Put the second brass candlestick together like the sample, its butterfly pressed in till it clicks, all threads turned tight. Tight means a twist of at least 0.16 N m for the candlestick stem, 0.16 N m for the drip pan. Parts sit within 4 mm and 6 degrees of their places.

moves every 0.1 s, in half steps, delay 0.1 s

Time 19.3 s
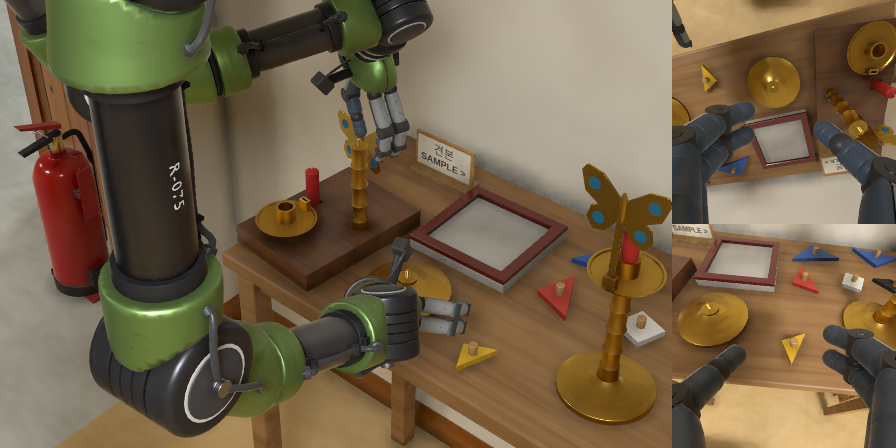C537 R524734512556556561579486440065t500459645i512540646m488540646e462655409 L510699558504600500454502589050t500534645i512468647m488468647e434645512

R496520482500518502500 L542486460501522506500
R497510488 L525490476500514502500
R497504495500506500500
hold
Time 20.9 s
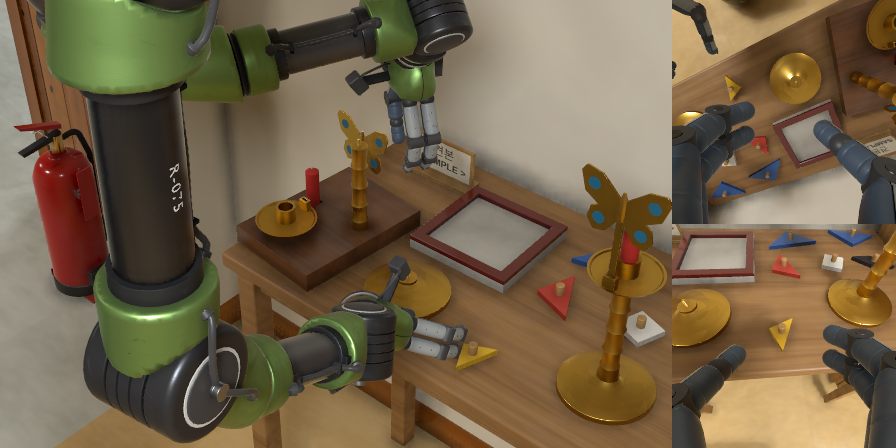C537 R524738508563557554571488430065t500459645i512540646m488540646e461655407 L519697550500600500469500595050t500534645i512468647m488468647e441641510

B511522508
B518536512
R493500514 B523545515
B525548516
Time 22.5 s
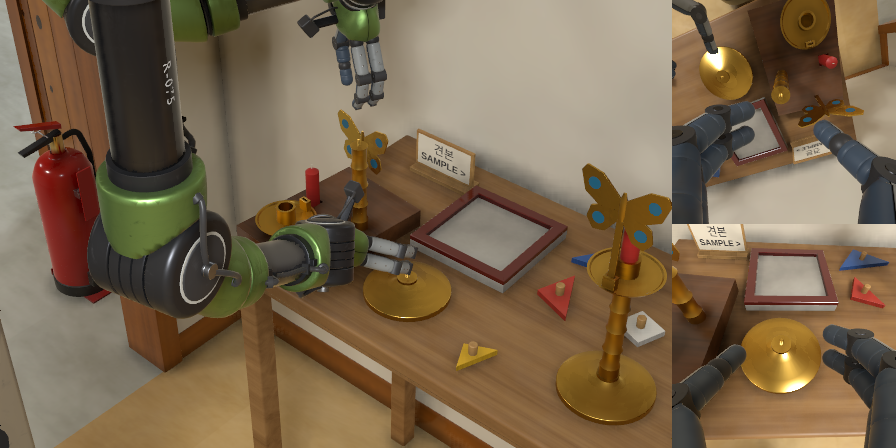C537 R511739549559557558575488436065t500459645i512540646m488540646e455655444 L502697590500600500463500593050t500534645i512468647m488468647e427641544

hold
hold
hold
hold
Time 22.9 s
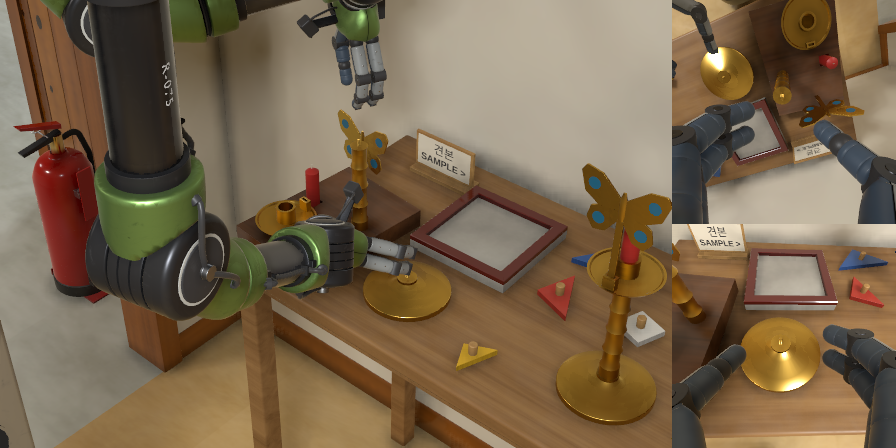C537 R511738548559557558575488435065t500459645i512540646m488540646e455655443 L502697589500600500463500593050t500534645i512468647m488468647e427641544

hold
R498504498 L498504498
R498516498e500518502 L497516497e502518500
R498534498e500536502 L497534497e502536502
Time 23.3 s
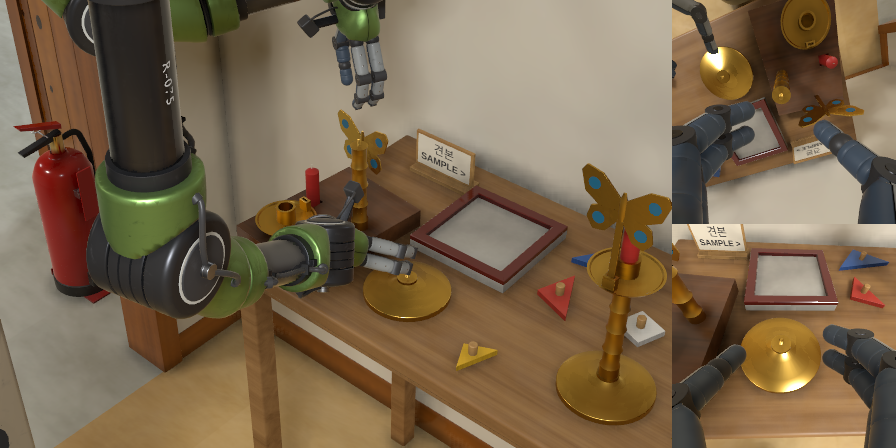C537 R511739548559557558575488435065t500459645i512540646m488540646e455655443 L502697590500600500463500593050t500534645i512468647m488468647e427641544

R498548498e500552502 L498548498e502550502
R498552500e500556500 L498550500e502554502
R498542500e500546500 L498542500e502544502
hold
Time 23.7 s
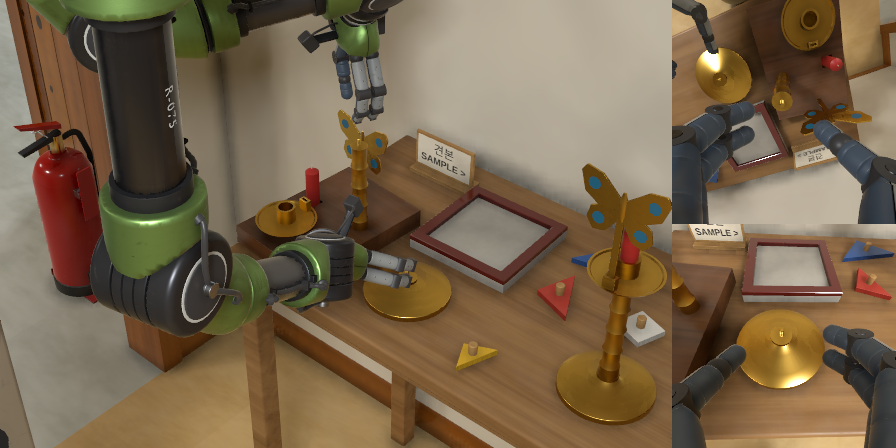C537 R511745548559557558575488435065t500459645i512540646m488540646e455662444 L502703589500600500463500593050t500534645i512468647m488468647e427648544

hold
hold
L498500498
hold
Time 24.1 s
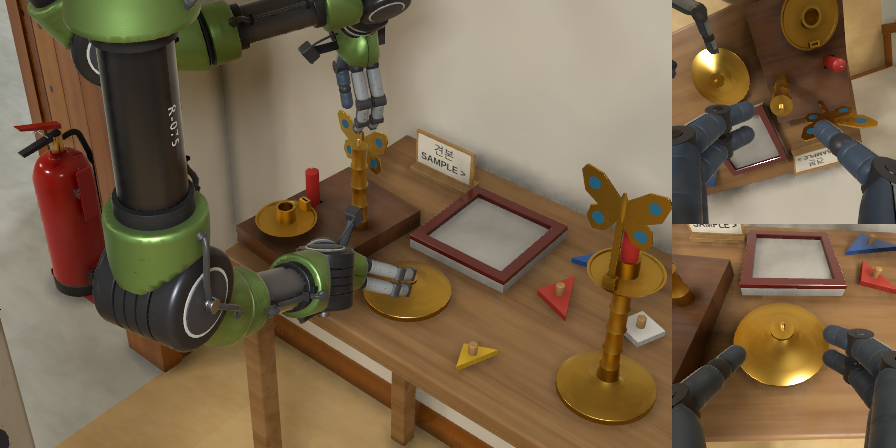C537 R510748548559557558575488435065t500459645i512540646m488540646e455665443 L502707590500600500463500593050t500534645i512468647m488468647e427651544

hold
R503508503 L500506500t500499500i500502500m500502500
R508516508 L500516500t500497500i500503500m500503500
R516532517 L502536500t500486497i500511498m500511498
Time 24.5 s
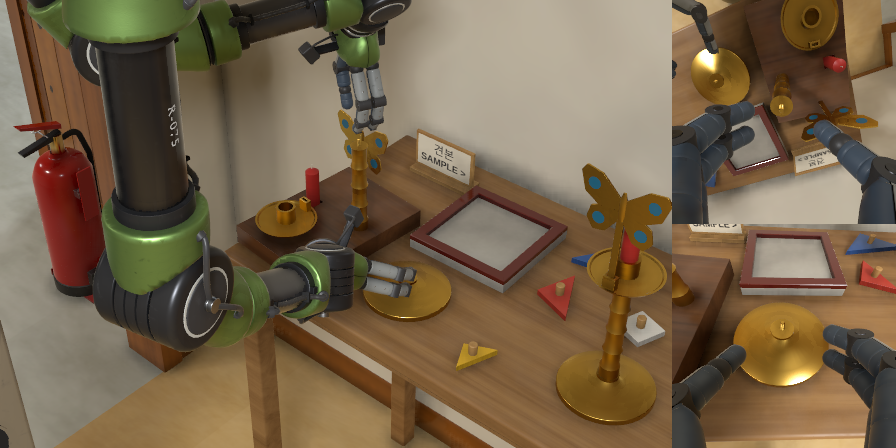C537 R511749548559557558575488436065t500459645i512540646m488540646e455665444 L502707590500600500463500593049t500534645i512468647m488468647e427651544

R524544523 L502554500498500498500t500495500i500505500m500505500
R522546524 L502570500495500497500t500496500i500503500m500503500
R517540519 L500578500493500495500t500487497i500511498m500511498
R508532510 L498580498493500495500t500501501i500499501m500499501
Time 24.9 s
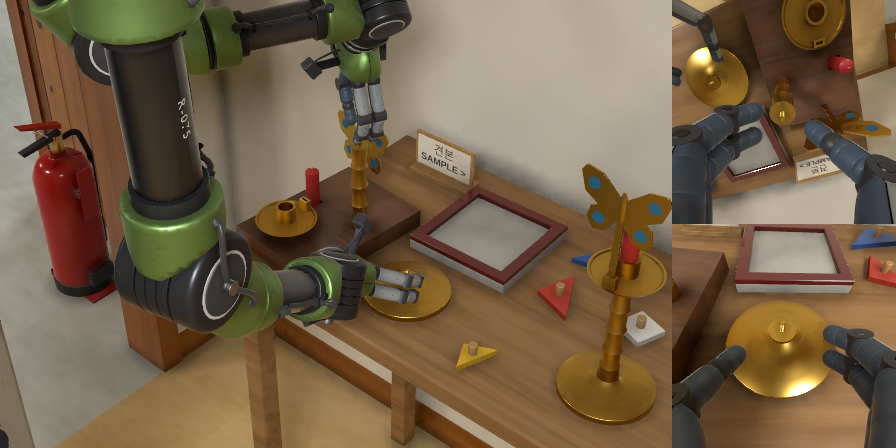C537 R514755551559557558575488435065t500459645i512540646m488540646e460665451 L503714590500600499463501593035t500527645i512474646m488474646e428651545

R505526503 L496576499493500495500t500502501i500499501m500499501
R502522500 L496566499i500496501m500496501
R500518500 L498554498
R500514498 L498542498498500498500
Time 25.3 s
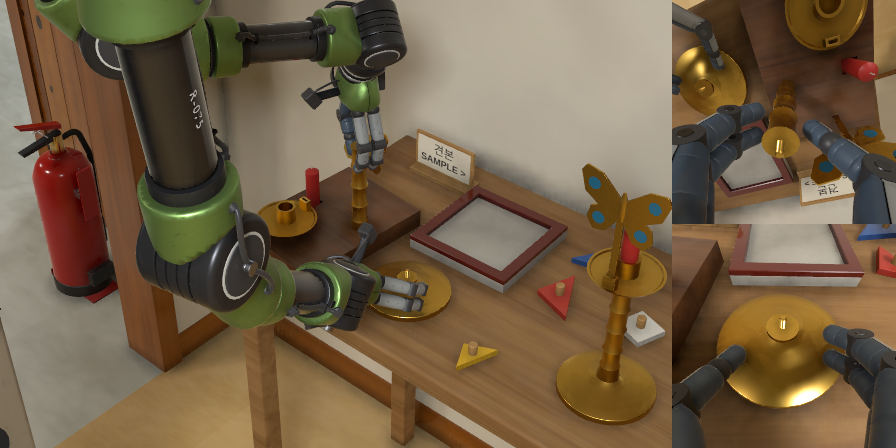C537 R515759553559557558576488436064t500459645i512540646m488540646e463665457 L503727590502600495463505593032t500525645i512476647m488476647e430649546

L500532500
Rt500498501
hold
Rt500497501
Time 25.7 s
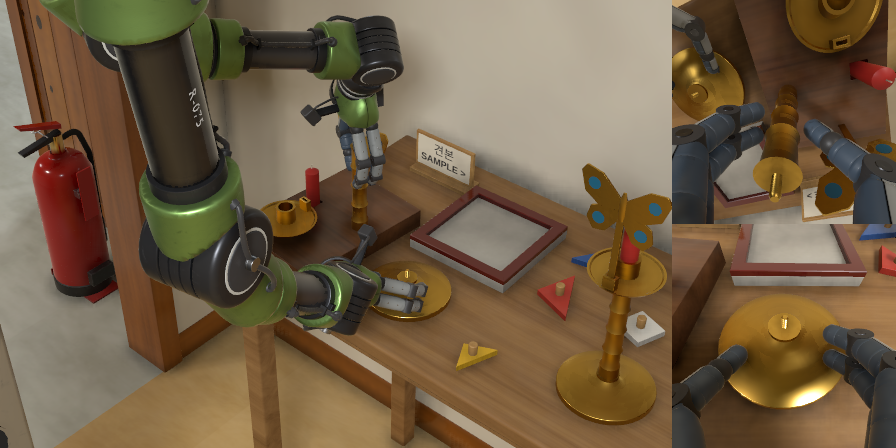C537 R515760553558556559576489436063t500460645i512540646m488541646e464665458 L503733589502600494463506593033t500526645i512476646m488476646e432648547

Lt500496500i500504500m500504500
Rt500496501 L498500500t500489500i500512500m500512500
Lt500491500i500508500m500508500
Rt500496502m500499501 L500502500t500492497i500506498m500506498
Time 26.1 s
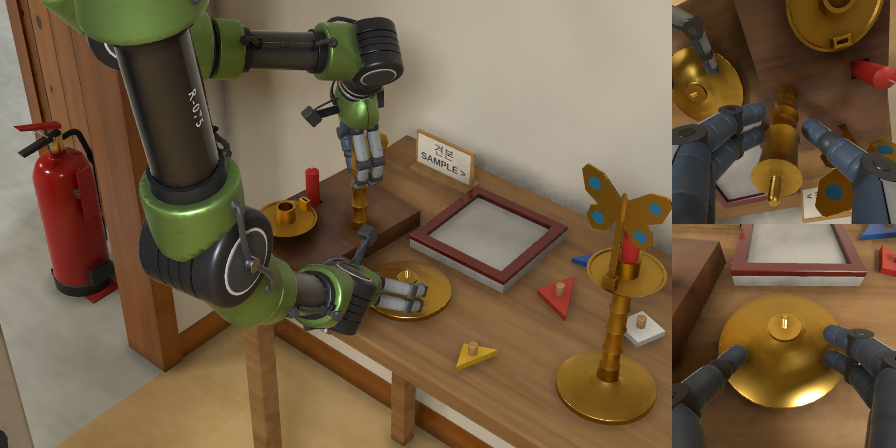C537 R515760553558556559576489436063t500460645i512540646m488541646e464665458 L503733589503600494463506593026t500522645i512479647m488479647e432647547

Rt500495502 Lt500483492i500512495m500513495
L500500500t500473485i500520490m500521490
Lt500475487
Rt500494501 Lt500481491i500516494m500518493
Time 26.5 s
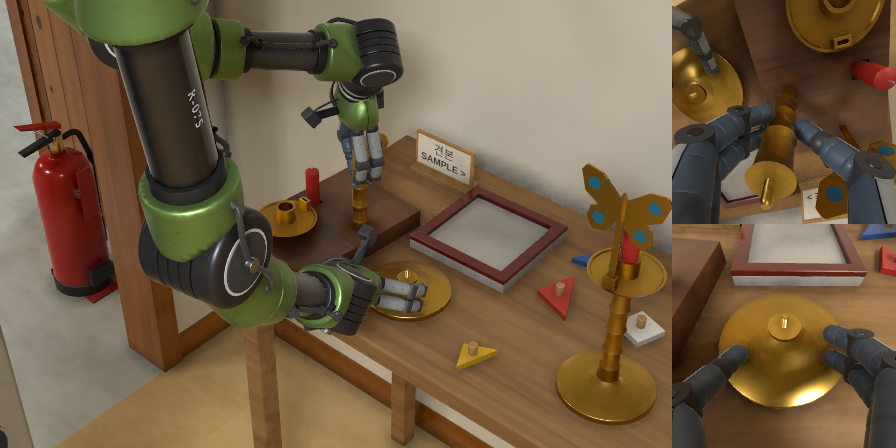C537 R515759553558556559576489436063t500460646i512540646m488540647e464665458 L503733589503600494463506593015t500516644i512484645m488483646e433647547

Lt500482492
Li500515494
Rt500493500 Li500515494
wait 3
Rm500501500
Rt500493501 L502498502
hold
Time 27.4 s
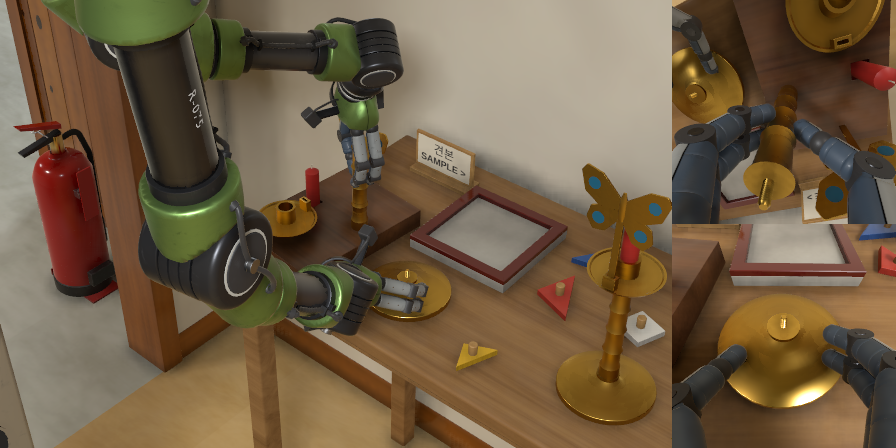C537 R515759553558556559576489436064t500459645i512540646m488540647e464665458 L503733589503600494463506593015t500516643i512484645m488483646e432647547

hold
Rt500492500
Rm500501500
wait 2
Rt500492501m500502500 L498490502
L498480500
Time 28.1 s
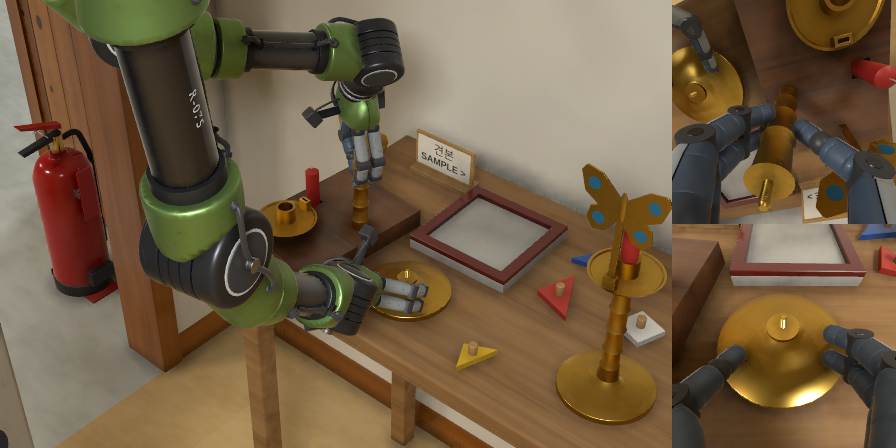C537 R515760553558556559576489436064t500459645i512540646m488540646e464665458 L503733589502600494463506593015t500516643i512484645m488483646e433647548

L498468500
Rm500502501 L500458498
L509452486500506500500t500481492i500516494m500519492
L517452467500514500500
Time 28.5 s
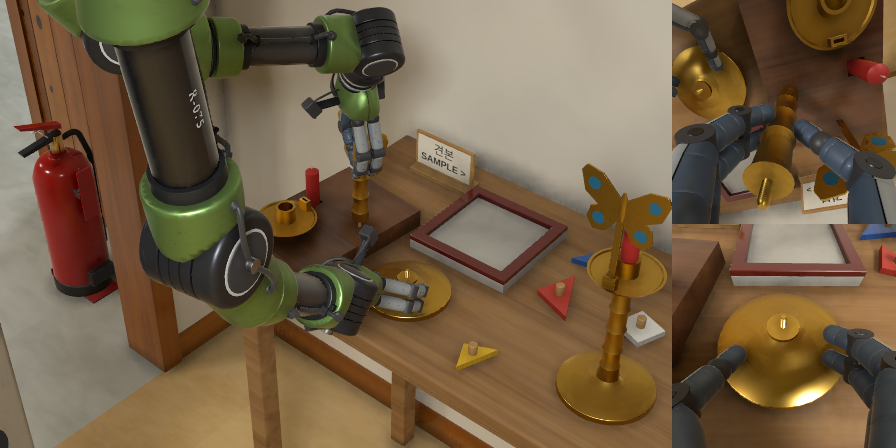C537 R515759553558556559576490436064t500459645i512540646m488540646e464665458 L503728589503600494463506593015t500516643i512485645m488483646e431648547

Rm500503501 L532464442500526500500t500478490i500518493m500522491
L546478420500536500500t500475487i500520491m500523489
Rt500491501 L552490404500544500500t500474486i500521490m500524488
Rm500503500 L557496397500546500500
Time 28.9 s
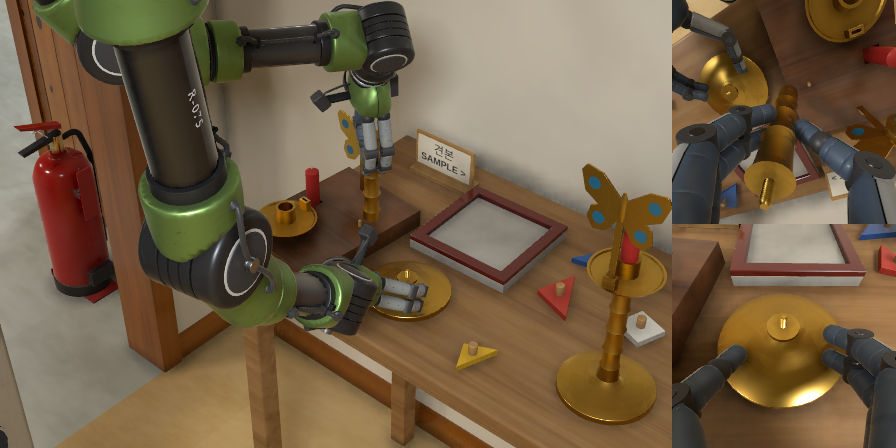C537 R515759553558556559576489436064t500459645i512540646m488540647e464665458 L508723580502600494476506597014t500516644i512485645m488484646e430650543

L553498400500544500500
L549500409500540500500
Rm500499500 L539510428500532500500
L529520446500524500500
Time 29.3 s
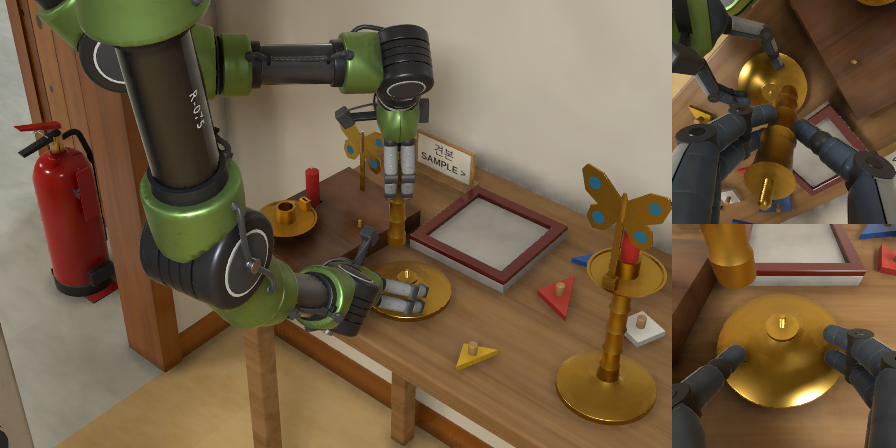C537 R515760553558556560576490436066t500458646i512540646m488542647e464665458 L517723564500600494500506600014t500516644i512485645m488484646e433649537

L515526468498516498500
L509524484
L501518494
Rt500492500m500498500
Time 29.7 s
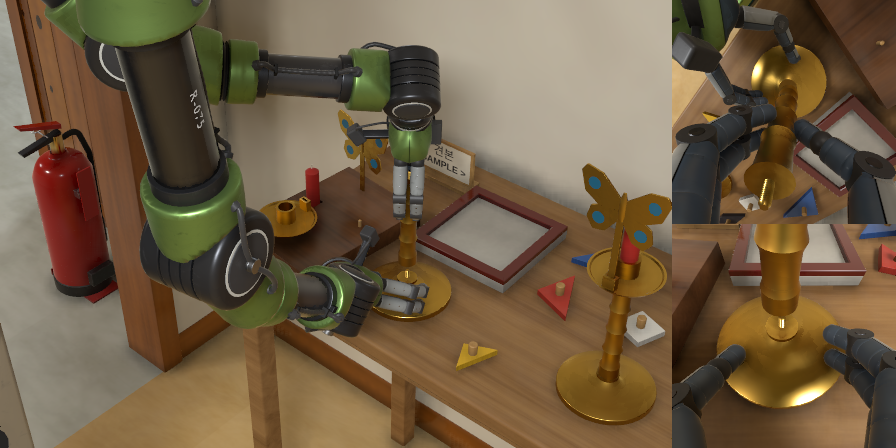C537 R515760553558556560576490436066t500458646i512540646m488542647e464665458 L520727559499600494509506599014t500516644i512485645m488484646e436647535

L498502500
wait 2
Rm500498499
Rm500497499
L498500502
hold
Rm500498500
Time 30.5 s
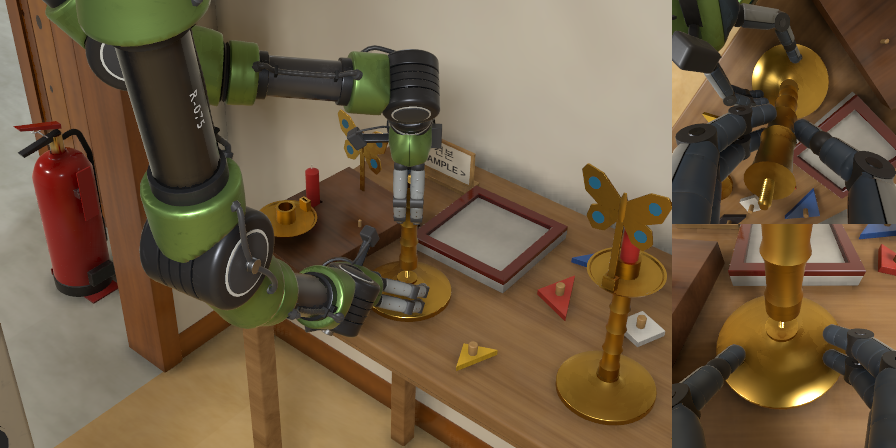C537 R515760553558556559576490436065t500458645i512540646m488541646e464665458 L520728559500600494509506599014t500516644i512485645m488484646e437647535

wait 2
L498500502
L497502505498500500500
Rt500493501m500498501 L497506505496500501500
L497508507494500501500
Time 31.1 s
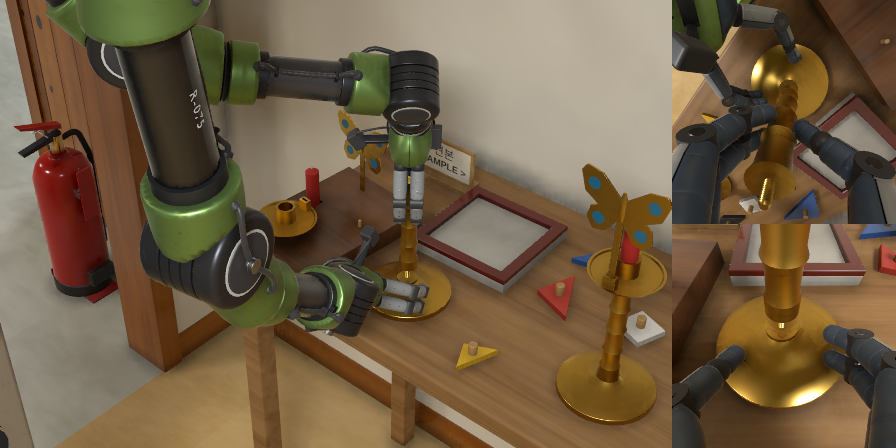C537 R515760553558556560576490436065t500458645i512540646m488540646e464665458 L520729559500600493509507599014t500516644i512485645m488484646e437647535

L497510505
L499510504
L498512502
L500512502
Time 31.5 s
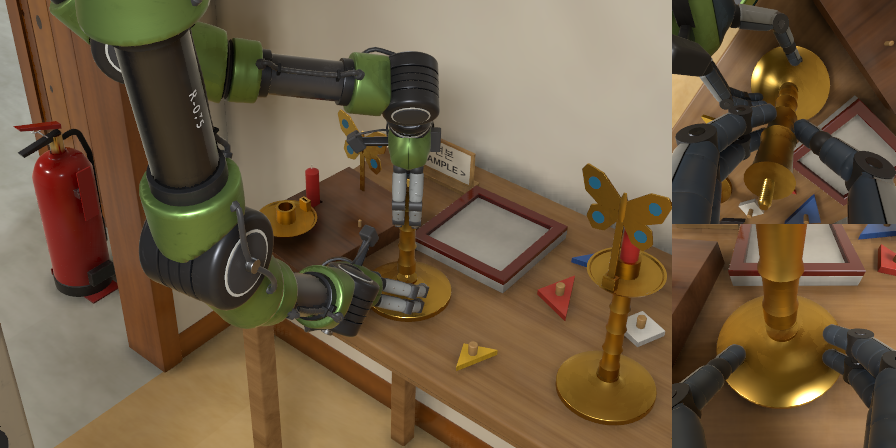C537 R515759553558556559576490435065t500458646i512540646m488540647e464665458 L520731559499600491509509599014t500515643i512485645m488484646e438646536

Rt500493500 L498516500
L496518501
L498512502
hold
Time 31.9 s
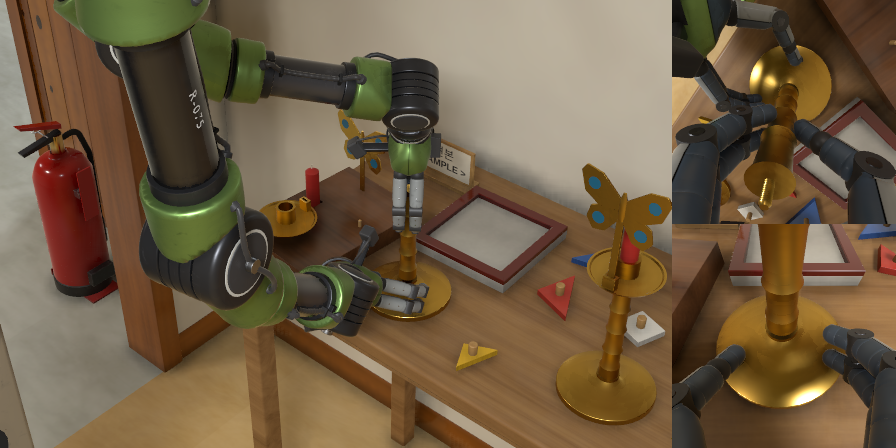C537 R515760553558556559576490435065t500458645i512540646m488540647e464665458 L520733559499600491509509599014t500515643i512485645m488484646e439645536

Lt500475488m500525488
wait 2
Rt500494500 Lt500487495i500511496m500513495
Lt500500499i500501500m500501500
Lt500501500i500499500m500499500
Rt500494501 L498500502t500502500i500498500m500498500
Rm500499499 L498492500t500503500i500497500m500497500
L498480500t500509501i500491500m500492500
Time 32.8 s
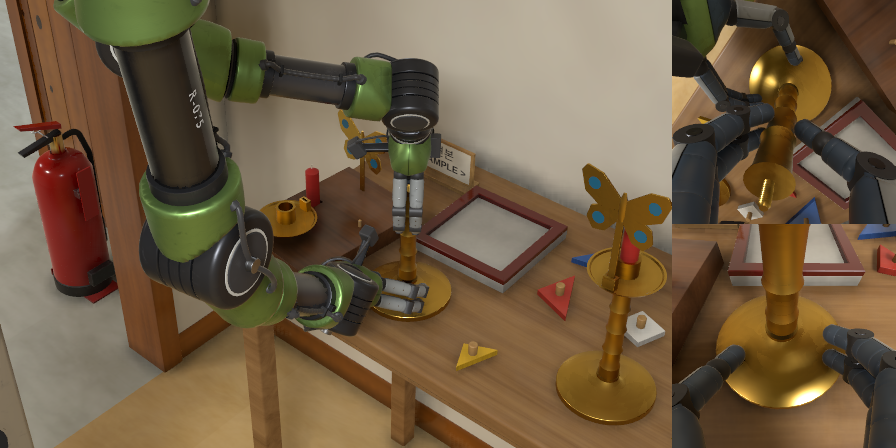C537 R515760553558556559575490435065t500458645i512540646m488540647e464665458 L520733559499600491509509599018t500518644i512483646m488481646e439644536

Rt500494501 L498460500t500515501i500484500m500486500
Rt500494501 L498438500t500512501i500487500m500489500
L498410498t500507501i500492501
Rm500498500 L494392501t500503501i500498501
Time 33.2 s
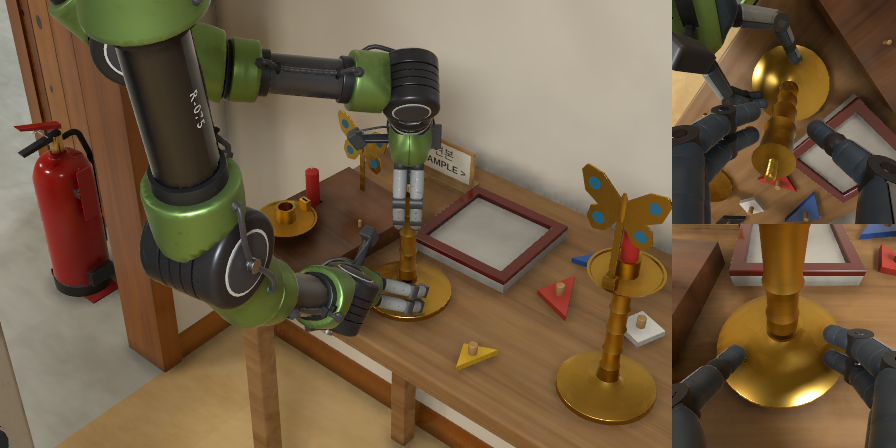C537 R515760553558556560576490436065t500458645i512540646m488541646e464665458 L520728559499600491509509599043t500530645i512470646m488470646e437646536

L471396515500496500500
L446412533500492500500
Rm500498501 L413448552500486502500
L394476565500482502500
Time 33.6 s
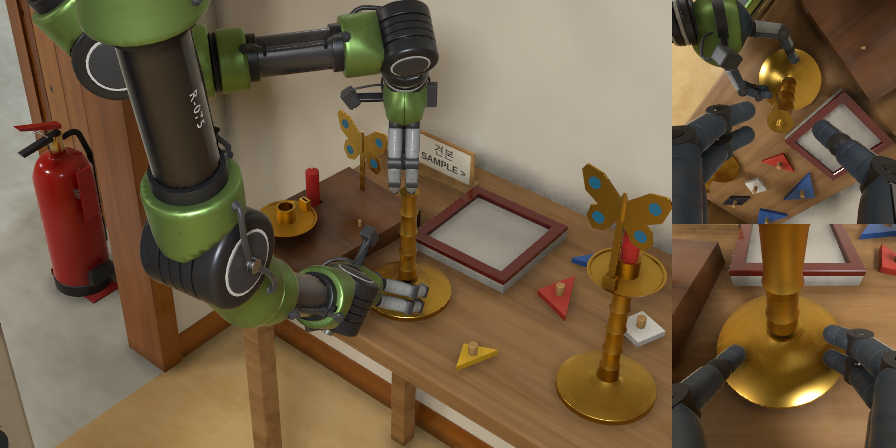C537 R515760553558556560576490436065t500458646i512540646m488540646e464665458 L517712561500600491507509599048t500533646i512468647m488468646e431651535

L381498572502480502500
L379508574502480502500
L380516576502478502500
L383528573502474502500
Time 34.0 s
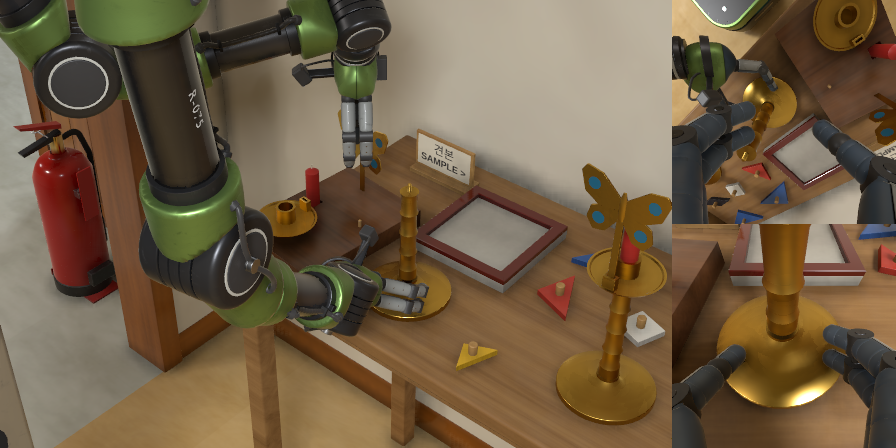C537 R515759553558556559576490435065t500458646i512540646m488540647e464665458 L500709572501600492497508600048t500533646i512468647m488468646e417658537

L391548570502470502500
L401570561502466502500
L421594549502462502500
L442608536502462500500
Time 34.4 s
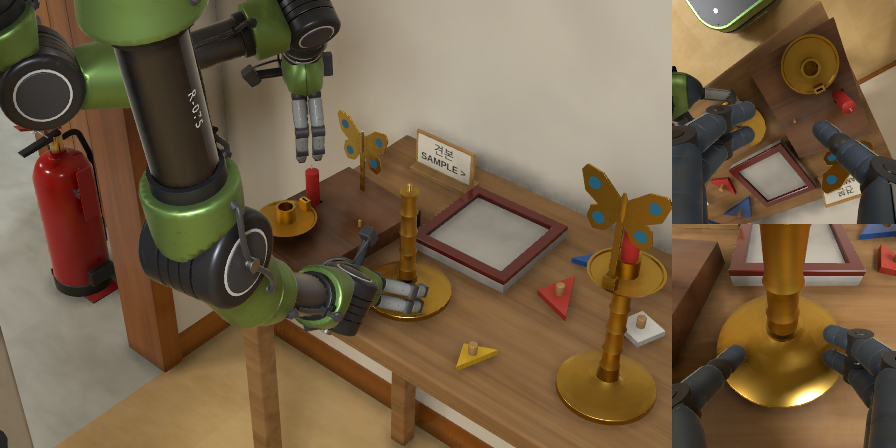C537 R515759553558556559576490435065t500459646i512540646m488540647e464665458 L482715583501600493482507598048t500533646i512468647m488468646e405662537

L464608522502466500500
L480596513500470500500
L491572506500478500500
Rm500498499 L497548503500484500500
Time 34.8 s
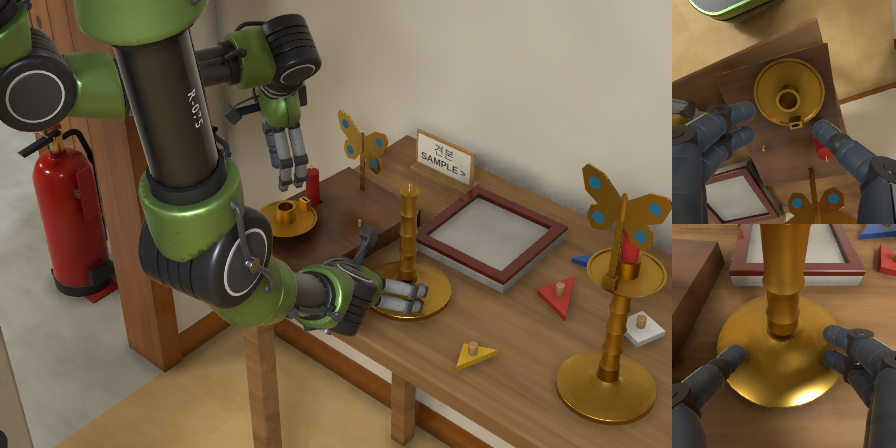C537 R515759553558556559576490435065t500459646i512540646m488541647e464665458 L475732588503600494463507593048t500533646i512468647m488468646e403662538

L498526500
L500512500
hold
Rm500499500
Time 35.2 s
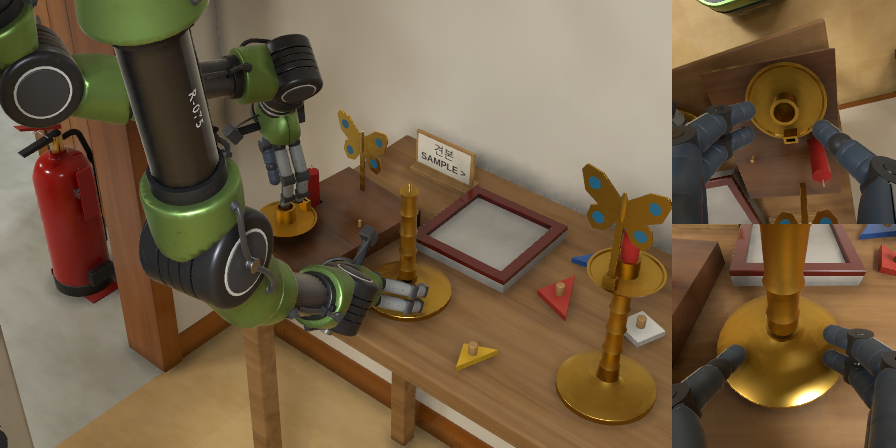C537 R515760553558556559576490436065t500459646i512540646m488540646e464665458 L474738588503600494457507590048t500533646i512468647m488468646e405662539

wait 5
Rt500493500m500499501 L500502500
hold
hold
hold
L500506502t500498500i500502500m500502501
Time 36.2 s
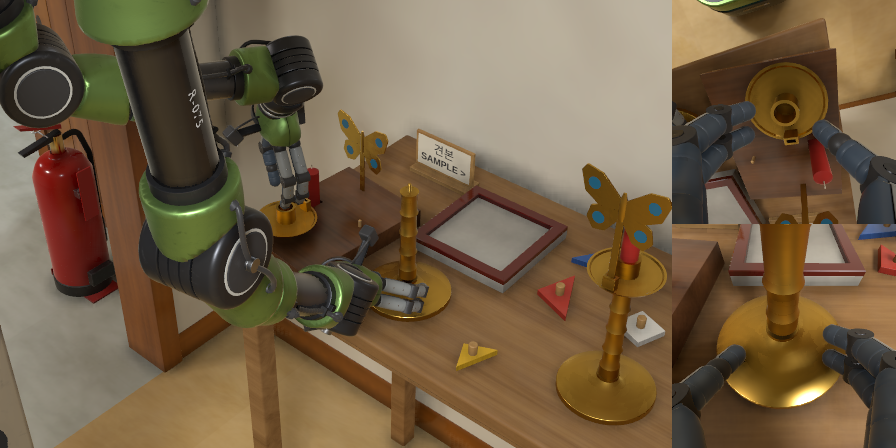C537 R515760553558556559576490435065t500458645i512540646m488540647e464665458 L474739588503600494457506590048t500533646i512468647m488468646e405662539

L502514502t500494499i500505499m500504500
L502524502t500497500i500503500m500503500
L500534500t500493498i500506499m500505499
L500538500t500482495i500514497m500514497
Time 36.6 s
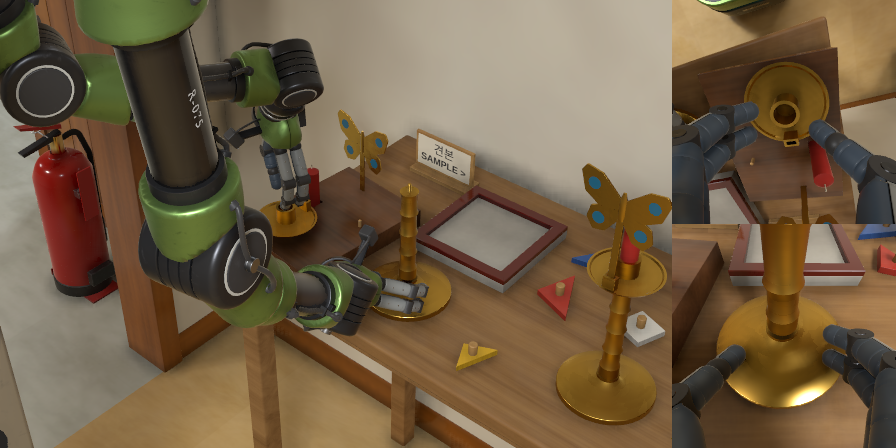C537 R515759553558556559575490435065t500458645i512540646m488540647e464665458 L475740588503600494457506590041t500529645i512471646m488470646e406661539

L500538500t500495500i500505500m500506500
Rm500500501 L500532502t500493502i500509501m500510501
Rm500501500 L500526502t500499501i500502500m500502500
Lt500498500i500502500m500501500
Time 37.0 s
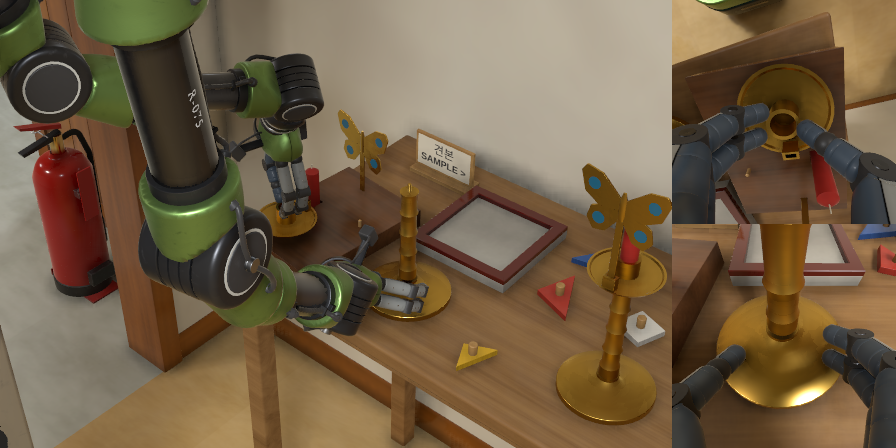C537 R515759553558556559575490435065t500458645i512540646m488540647e464665458 L475746588503600494457506590024t500520644i512479646m488479646e407661540

L500510500t500493498i500505499m500504499
Rt500493501 Li500506499m500505499
Lt500492498i500507499m500506499
Lt500492498i500508498
Lt500491497m500506499
